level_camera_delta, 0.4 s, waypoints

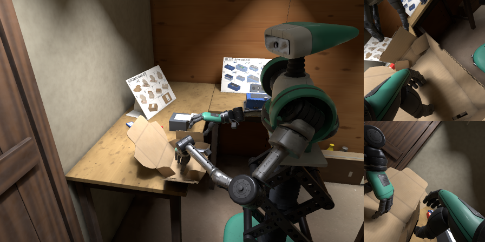R 69 627 1089, -62 79 5, -78 -62 6, 63, tips 15 8 125, 21 87 125, 4 86 125, -12 88 122, -27 89 109. L -5 752 951, -20 98 -2, -13 -4 -99, 57, tips 15 -12 125, 21 -84 125, 4 -82 125, -12 -82 122, -27 -85 109. Base. Camera 1572, -1 46 89, 100 1 0

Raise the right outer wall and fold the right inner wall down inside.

R510510560500500501501t502499499i500499500m500499500r500500500l500500500 L501508499498499499501t500500500i502499501m500500500r500500500l500499500 B500500501
